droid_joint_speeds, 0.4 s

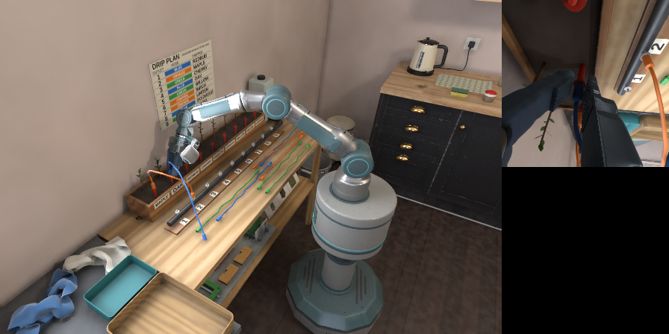R joints -6 49 61 27 57 -64, 782 176 137, 21 41 -89, -85 53 4, 17. Torso joints 92. Base. Camera 170 1177 1001, 21 -78 -60, -97 -25 -1

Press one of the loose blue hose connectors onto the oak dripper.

[0.01, -0.03, 0.04, 0.01, -0.01, -0.02, 0.73, 0.000, 0.000, 0.000, 0.000]
